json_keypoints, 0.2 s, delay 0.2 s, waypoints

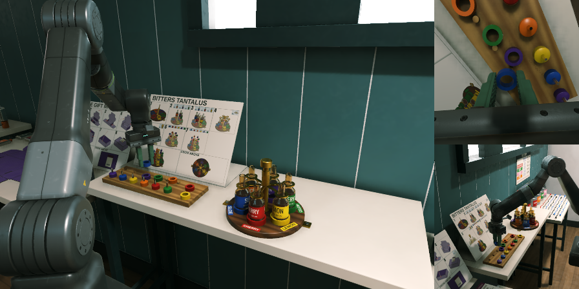R 572 273 69, 0 0 -100, -90 44 0, 28. Base. Camera -147 -441 494, 81 47 -35, 49 -87 -2
{"arm": {"points": [571.9, 273.0, 189.1, 593.3, 262.3, 69.1, 550.2, 283.4, 69.1]}, "base": [0.0, 0.0, 0.000]}

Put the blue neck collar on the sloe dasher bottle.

{"arm": {"points": [561.8, 178.1, 229.2, 570.3, 173.2, 109.2, 552.5, 182.1, 109.2]}, "base": [-0.2, 0.1, 0.000]}
